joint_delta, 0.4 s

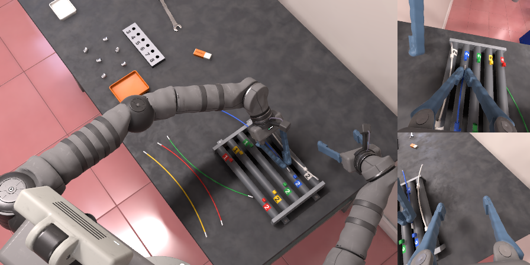R joints 53 35 -40 59 -116 76 -72, 738 -270 78, 41 57 -71, 80 -60 -2, 100. L joints 77 -3 -100 38 -67 73 -103, 597 -166 55, -21 -64 -74, -95 31 0, 2. Camera 39 -349 1539, 30 28 -91, 58 -81 -6

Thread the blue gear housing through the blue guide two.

L499497500499500498502498
